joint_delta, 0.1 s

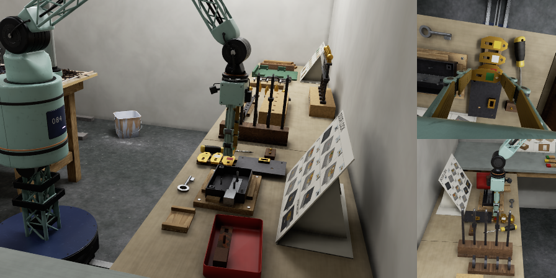R joints 4 52 92 0 35 -4, 882 -56 846, 0 0 -100, 0 100 0, 90. Torso joints 150. Base. Camera 1087 -1349 1362, -20 91 -35, 97 23 4

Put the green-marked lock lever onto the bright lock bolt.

R528499471502533471487 B500500500
